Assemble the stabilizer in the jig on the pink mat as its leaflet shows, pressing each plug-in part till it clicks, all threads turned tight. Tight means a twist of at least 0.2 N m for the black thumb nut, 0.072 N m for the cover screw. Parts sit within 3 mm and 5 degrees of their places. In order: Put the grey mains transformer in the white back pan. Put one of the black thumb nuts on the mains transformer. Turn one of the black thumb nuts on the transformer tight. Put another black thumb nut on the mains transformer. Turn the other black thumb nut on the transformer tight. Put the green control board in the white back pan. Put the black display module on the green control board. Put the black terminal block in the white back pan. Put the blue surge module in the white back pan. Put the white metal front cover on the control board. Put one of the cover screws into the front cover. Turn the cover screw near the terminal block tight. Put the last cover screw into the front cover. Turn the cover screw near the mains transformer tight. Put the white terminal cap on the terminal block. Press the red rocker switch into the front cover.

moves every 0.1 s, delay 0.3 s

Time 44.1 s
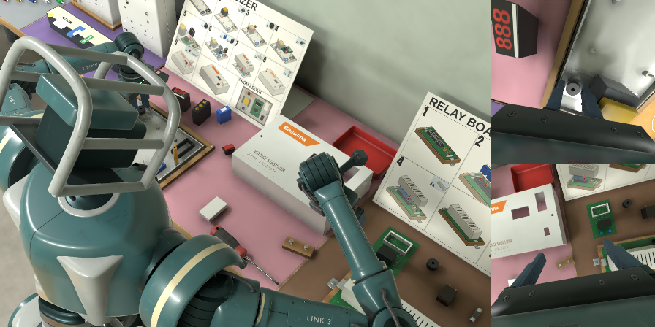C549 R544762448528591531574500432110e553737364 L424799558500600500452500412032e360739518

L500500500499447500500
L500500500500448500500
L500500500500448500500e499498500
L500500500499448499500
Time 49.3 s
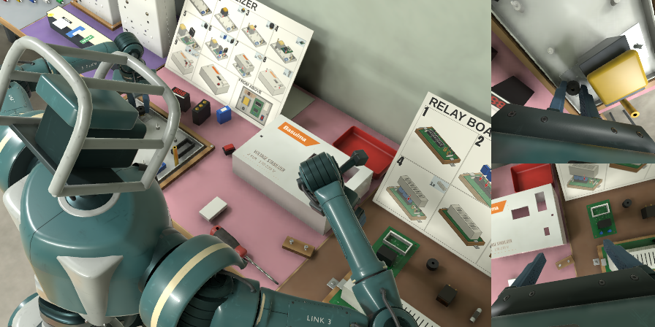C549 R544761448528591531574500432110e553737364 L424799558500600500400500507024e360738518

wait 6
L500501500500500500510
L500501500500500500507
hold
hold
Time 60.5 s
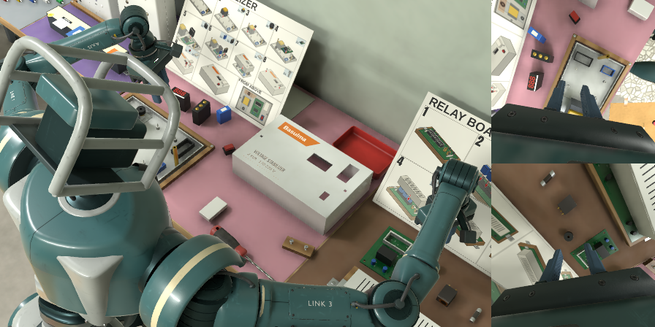C549 R596778436502600499408501460042e554734375 L444767539519598491448502414030e365735521

R500502500500500500500 L517495486499467494500
L517496486500468494500
L516496488501469495500
L516497488501468495500
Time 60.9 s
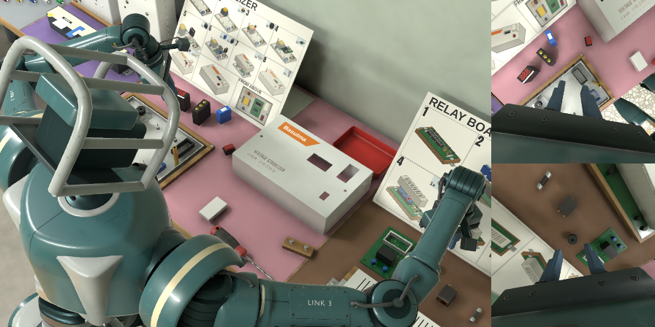C549 R599782435500600500405500470042e554735376 L452764532530596501499501400030e364734521

L515497488501468495500
L514497488501471495500
L511497491501476496500
L508498494501482497500
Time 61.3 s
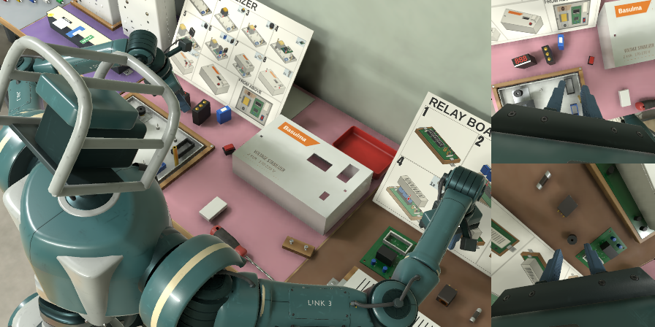C549 R599782435500600500405500470042e554735376 L459763527533593518545502411030e369736522

L505499496501488498500
L502499497500494499500
hold
L500500500
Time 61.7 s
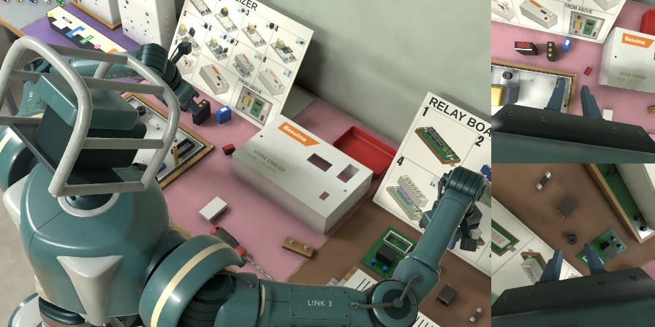C549 R599782435500600500405500470042e554735376 L463762523530591530571500430030e378739524

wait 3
R500503500
R500508501
R500516502
R500523502
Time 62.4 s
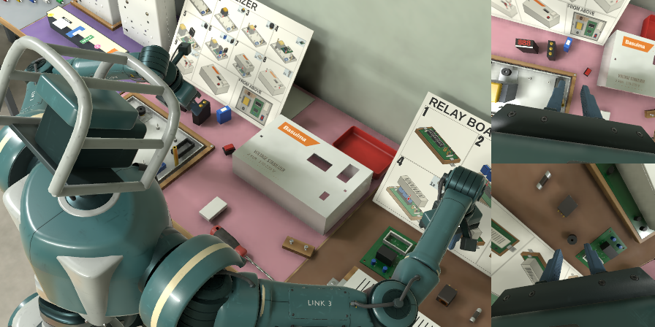C549 R599782435500600500405500470042e554735376 L464762523529590531574500432030e380739524

R500524502
R500523501
R500520500
R500517500
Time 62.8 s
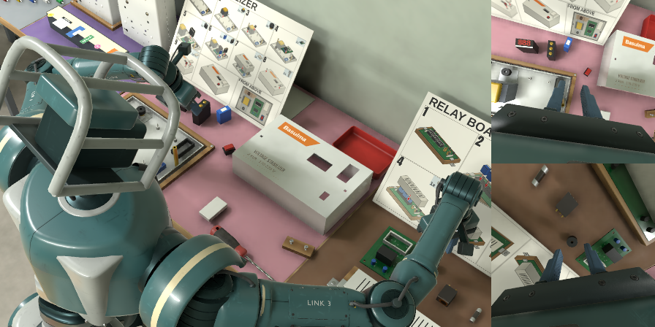C549 R599787436500600500405500470042e553738377 L463762523529591531573500432030e380739524

R500512500
R501506500
R500503500
hold
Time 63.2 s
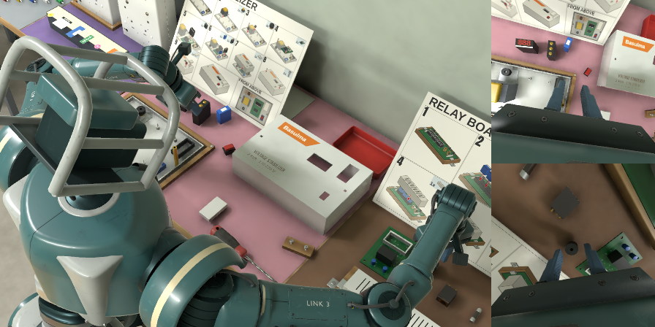C549 R599797436500600500405500470042e552741377 L464762523529591531573500432030e380739524

hold
R500499500500500500460
R500499500500500500460
R500500500500500500464
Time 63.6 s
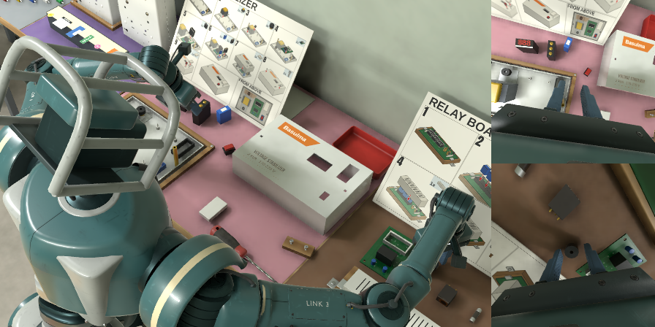C549 R599799436500600500405500470042e552742378 L463762523529590531573500432030e380739524

hold
hold
hold
hold
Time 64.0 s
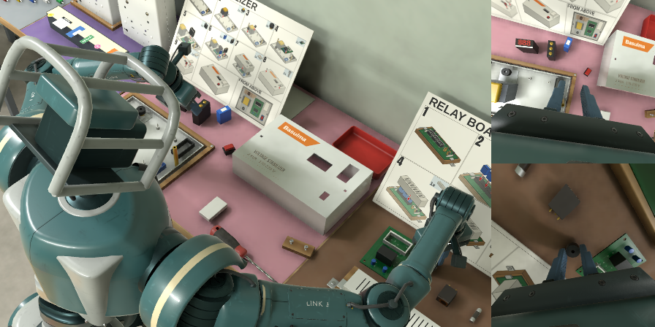C549 R599799436500600500405500470025e552742377 L463762523529591531573500432030e380739524

hold
R500495500
R500488500
R501479500
R500471500
R499464500500499500500
R497461500499496500500
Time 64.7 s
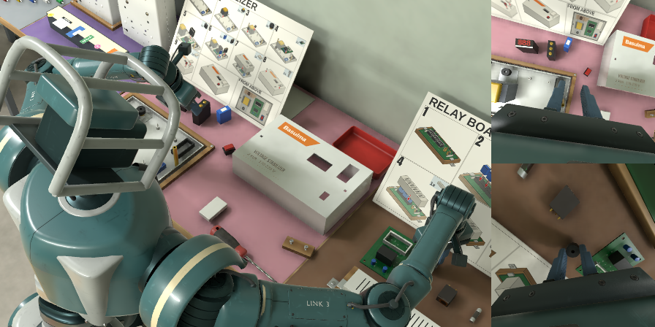C549 R599796436500600500405500470025e552741377 L464762523529591531573500432030e380739524

R492466501498491499500
R486473503497485498500
R478480503496477497500
R473485504496471496500
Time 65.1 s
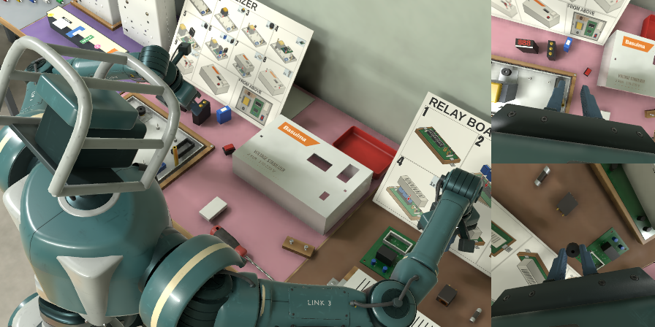C549 R599782436500600500405500468025e554736376 L464762523529590531573500432030e380739524

R472488504496469495500
R471489504495469495500
R471488505495468496500
R470488506495467496500
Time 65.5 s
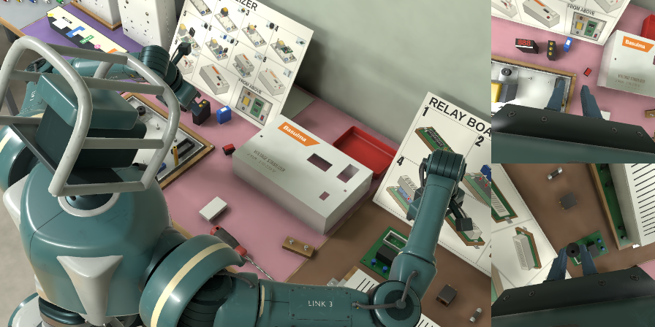C549 R592773437505600496417502444025e554733373 L464762523529591531573500432030e380739524

R470490506496468495500
R472492506497469494500
R471493506499468494500
R470494507500467494500
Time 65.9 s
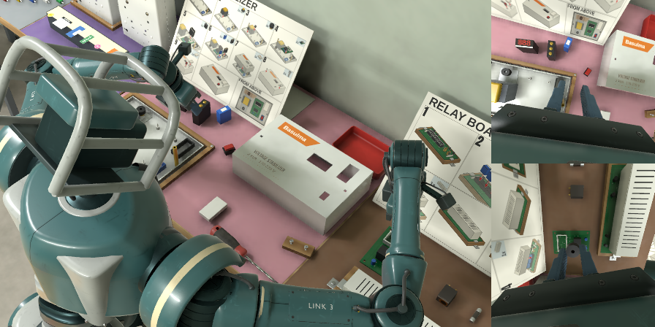C549 R579768439515599495452503412025e554731371 L464762523529591531573500432030e380739524

R470495508501468494500
R471496508502469494500
R469496508502468494500
R469496508502468494500
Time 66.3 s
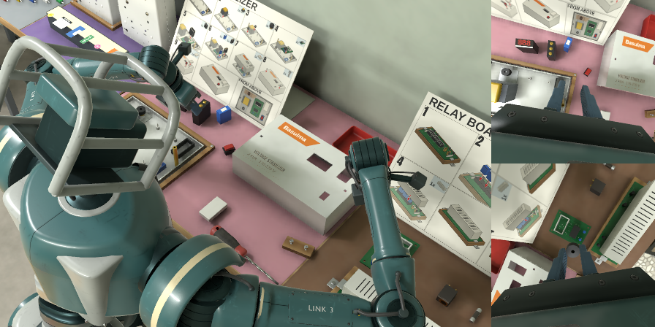C549 R567764442526596502499502400025e554730368 L464762523529591531573500432030e380739524

R472496507502471495500
R476497506502475496500
R483498504501483497500
R489499503501489498500
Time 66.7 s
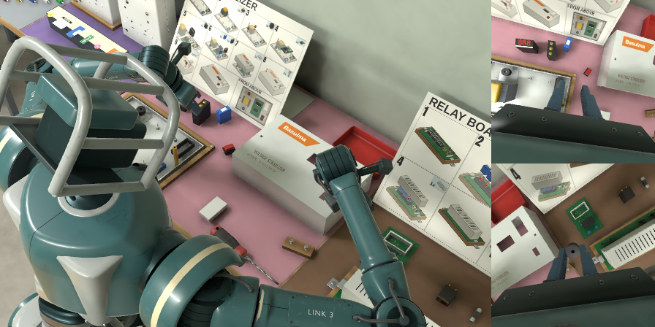C549 R552762446531593520550502413025e554730364 L463762523529591531573500432030e380739524

R494499502
R498499501500499500500
hold
R501500500
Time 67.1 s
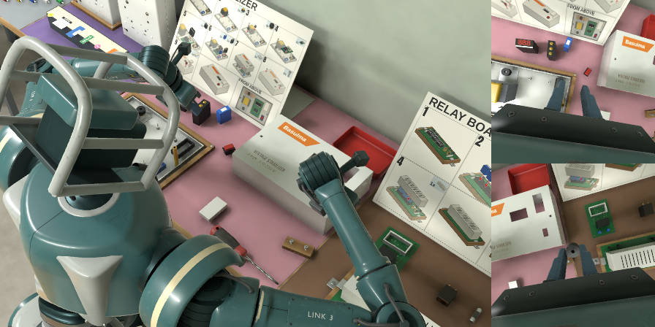C549 R544761448529591531572500431025e554730363 L463762523529591531573500432030e380739524

hold
B500502500
B499504500
B498508500
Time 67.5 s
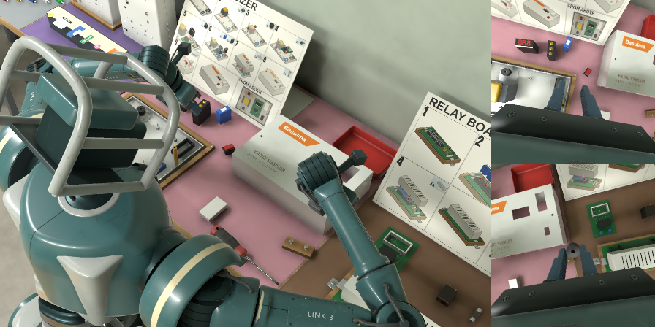C549 R544761448529591531573500432025e554730363 L464762523529591531573500432030e380739524

B498511500
B497515500
B497517500
B496520500
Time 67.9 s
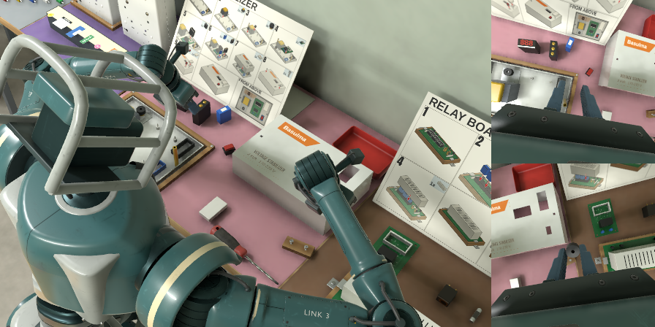C549 R542761449529591531573500432025e552730364 L462761524529591531573500432030e379739525

B495523500
B495526500
B495528500
B494530500
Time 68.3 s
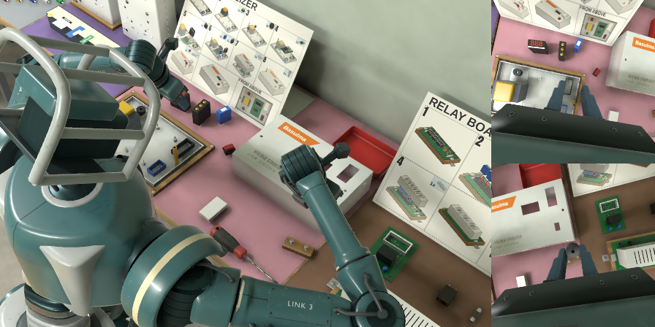C549 R536761453529591531573500432025e546730368 L455762528529591531573500432030e372739529

B493532500
B493534500
B493536500
B493537500
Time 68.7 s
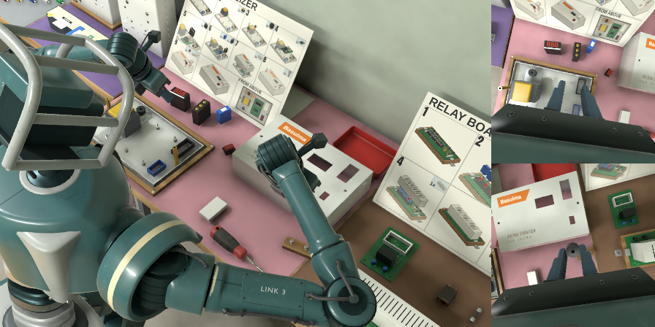C549 R525761460529591531573500432025e536730374 L444762535529591531573500432030e362739536

B493538500
B492539500
B492539500
B492540500
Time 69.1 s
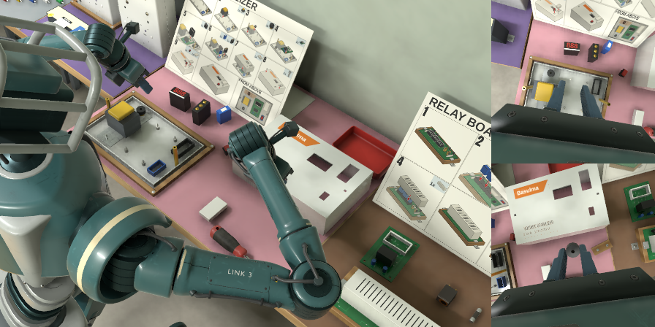C549 R511761468529591531573500432025e523730382 L430762543529591531573500432030e349739544

B492539500
B492539500
B492539500
B493538500
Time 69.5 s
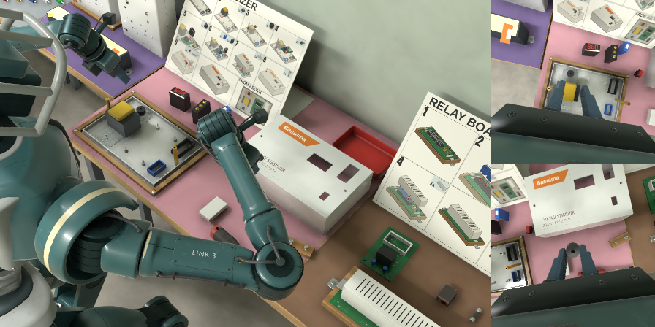C549 R496761477529591531573500432025e508730391 L416762552529591531573500432030e334739553

B493538500
B493536500
B493535500
B494532500
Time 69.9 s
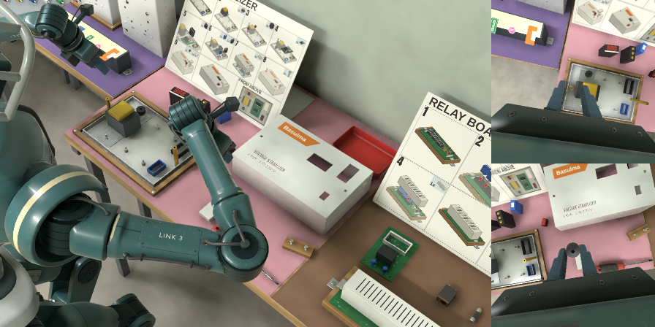C549 R482761486529591531573500432025e493730400 L401762561529590531573500432030e320739562

B494531500
B494528500
B495526500
B496523500
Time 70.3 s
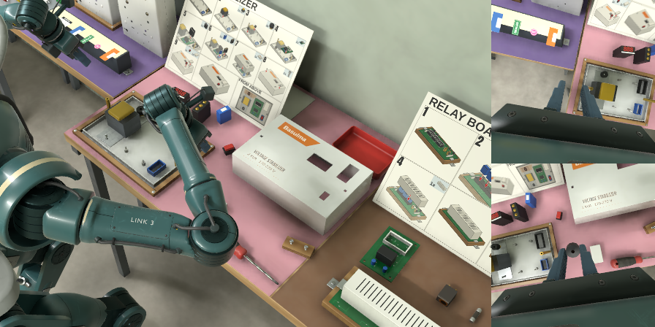C549 R469761494529591531573500432025e480730408 L389762569529590531573500432030e307739570

B496521500
B496517500
B497514500
B498511500
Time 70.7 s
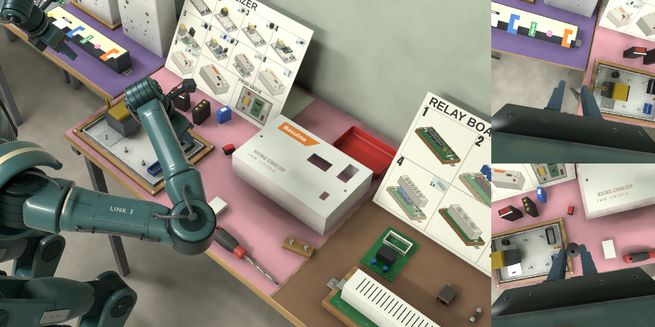C549 R461761499529591531573500432025e471730414 L380762574529590531573500432030e297739576

B498508500
B499505500
hold
hold
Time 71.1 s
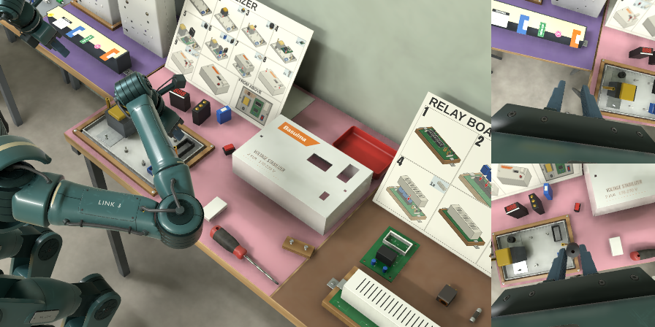C549 R455761503529591531573500432025e465730418 L374762578529591531573500432030e291739579

hold
hold
R499500500500499500500
R498500502499495500500
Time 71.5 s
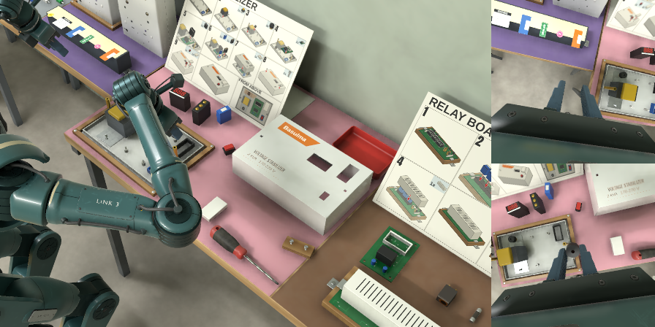C549 R454761503529591531573500432025e464730418 L374762578529591531573500432030e290739580

R495500504499490500500
R490501507498481501500
R485502509497471501500
R482502511496464501500
R480502512496460501500
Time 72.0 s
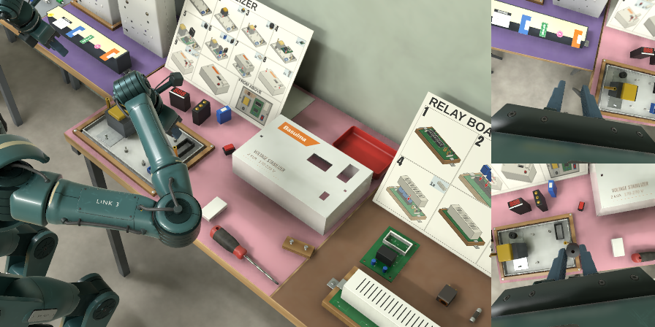C549 R453761504527591532578499437025e464730418 L374762578529591531573500432030e290739580

R479502512496459501500
R479502511496458501500
R480502511496459500500
R480503510496458499500
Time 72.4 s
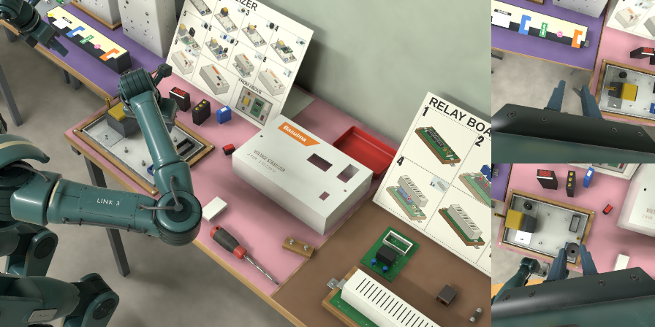C549 R446762509508593536598498482025e464731420 L374762578529590531573500432030e290739580

R481504510497459497500
R482504509497459497500
R482504509497458497500
R482505510497458496500
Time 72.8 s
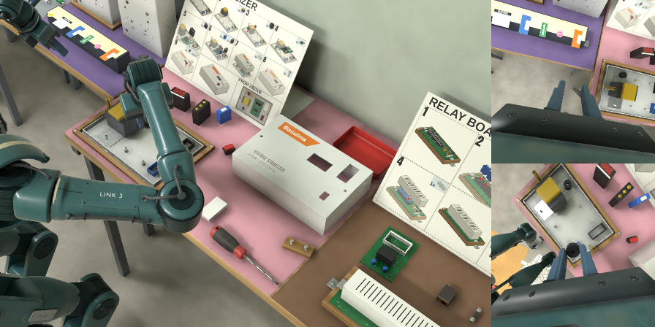C549 R437763513487595528590499543025e464732429 L374762578529591531573500432030e290739580

R483505510498458496500
R483505509498459496500
R484505509499460496500
R485506509501462496500
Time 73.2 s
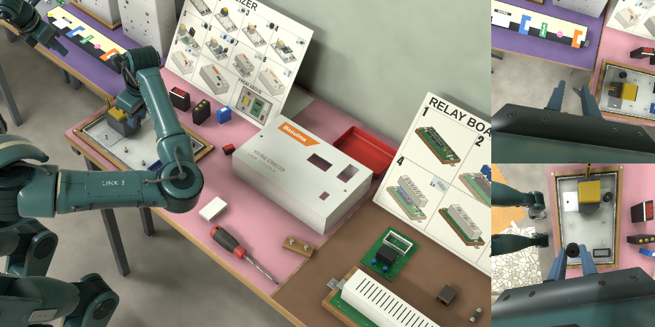C549 R429765518479597513549499587025e463733442 L374762578529591531573500432030e290739580

R486506510501461496500
R485506511501459495500e492489524
R485507511502459496500e492483523
R485507511502459496500
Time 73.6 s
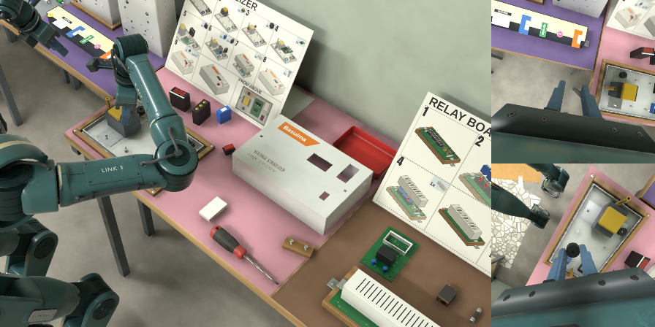C549 R422767522481598500491499600025e460733454 L374762578529591531573500432030e290739580

R485507511503458497500
R484507513503458498500
R484509513504459498500
R484509513505459499500
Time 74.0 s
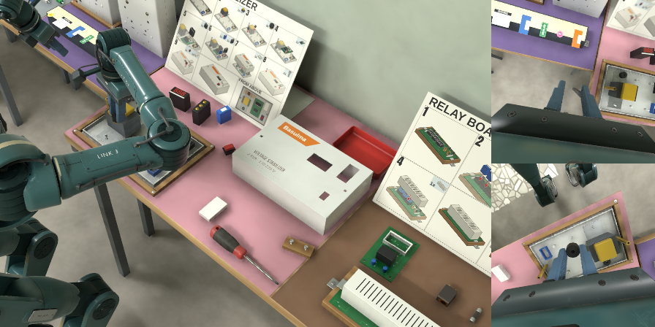C549 R416770526490599493436499577025e456728464 L374762578529590531573500432030e290739580

R484509512505459499500
R485511512504460499500
R487515511503466499500
R489521508503474499500
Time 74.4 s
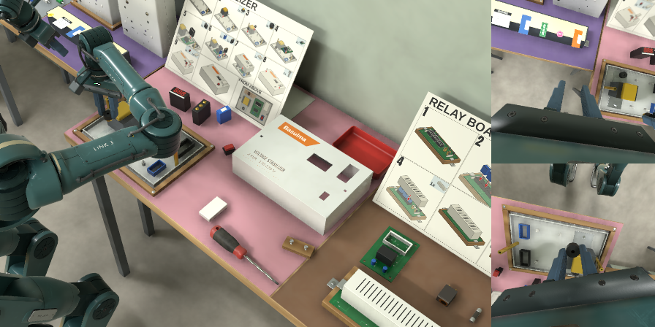C549 R410773531497600494405499532025e451728472 L373762578529591531573500432030e290739580

R494525505502484500500
R497526502501492500500
R499521501500497500500
R499514500
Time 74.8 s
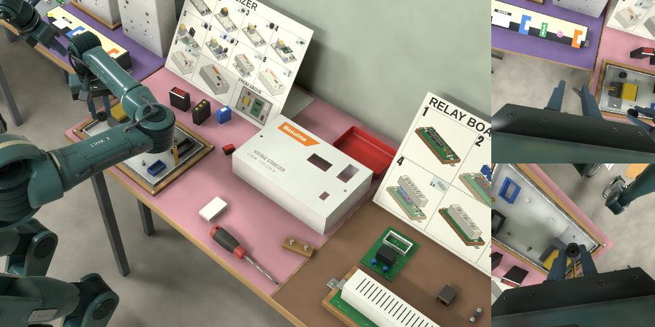C549 R403780536500600499403500475025e448730476 L373762578529591531573500432030e290739580

R500507500
hold
hold
hold
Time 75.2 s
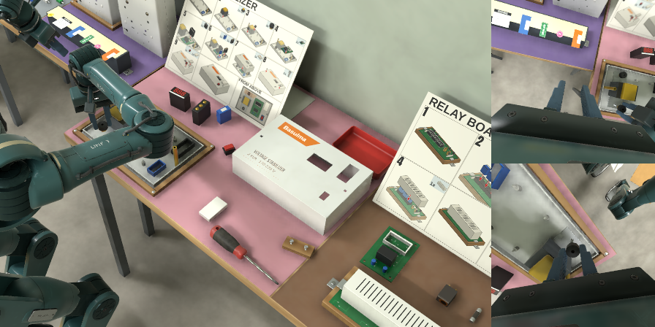C549 R402789537500600500405500468025e447735476 L374762578529591531573500432030e290739580

R501501499
R502502499
R501504499
R500505500
R500506500
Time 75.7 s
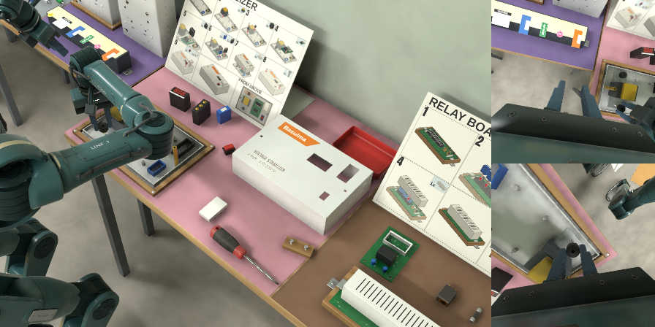C549 R403790537500600500405500468025e447735476 L373762578529591531573500432030e290739580

R500506500
R500506500
R500506500
hold
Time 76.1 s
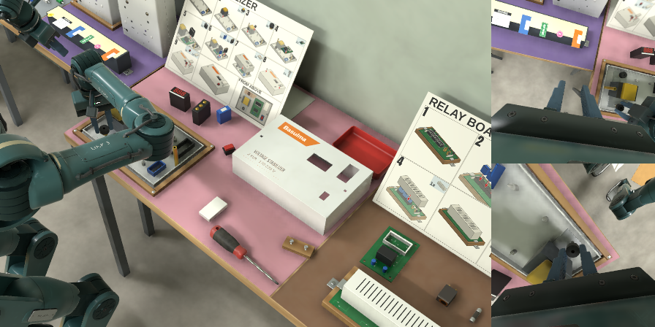C549 R403792537500600500405500468025e447736476 L373762578529591531573500432030e290739580

hold
hold
R500502500
R500504500
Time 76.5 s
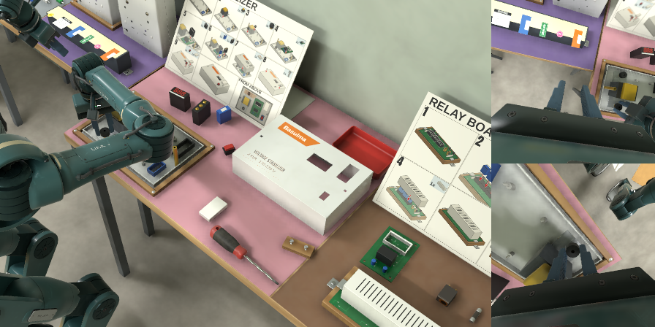C549 R403794537500600500405500468025e447737476 L374762578529591531573500432030e290739580

R500505500
R500504500500503500500
R499503500501521501500
R499502500501541501500
R499502500500551500500
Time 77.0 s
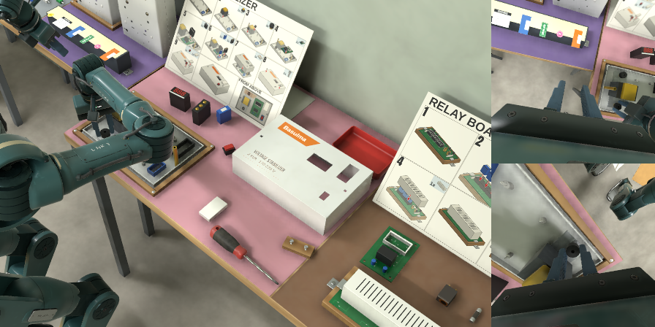C549 R403796537500600500405500468025e446737476 L374762578529591531573500432030e290739580

R499502500500553501500
R498502500501553501500
R498501500500553501500e497513498
R498501501500553501500
